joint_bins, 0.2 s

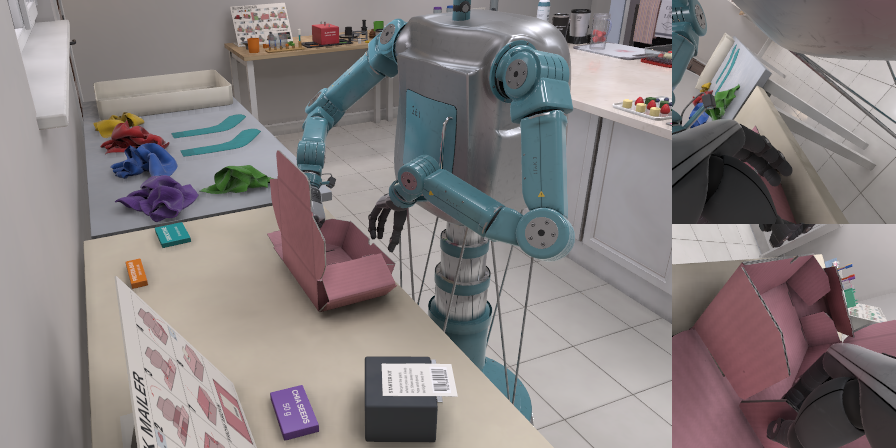R joints 37 43 -66 112 40 -41 -32, 419 -96 40, 46 -2 -89, 5 100 0, 0, tips 13 41 123, 17 53 125, 4 54 125. L joints 19 35 -57 132 38 -69 -29, 262 37 69, 21 -1 -98, 6 100 0, 52, tips 15 -13 125, 21 -80 125, 4 -80 125. Torso joints 357. Base. Camera 890 1107 718, -38 -81 -44, -90 44 -3

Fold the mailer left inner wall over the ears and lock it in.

115 129 132 133 99 136 133 0 128 128 128 128 128 128 128 128 128 137 124 130 116 137 130 123 139 128 128 128 128 128 128 128 128 128 128 128 128 128
